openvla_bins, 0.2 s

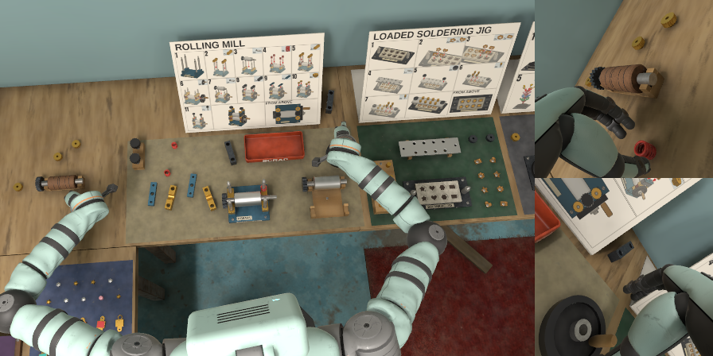R 218 -96 1398, 20 32 93, 2 -95 32, 81, tips 13 -10 103, 18 88 105, 3 89 105. L -523 80 1371, 0 32 95, 90 42 -14, 31, tips 12 -18 105, 20 -62 105, 5 -61 105. Base. Camera 1364, 1 -32 -95

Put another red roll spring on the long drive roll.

128 128 128 128 128 128 255 128 128 128 128 128 128 128 128 128 128 131 137 127 128 128 99 128 128 128 128 128 128 128 128 128 128 128 128
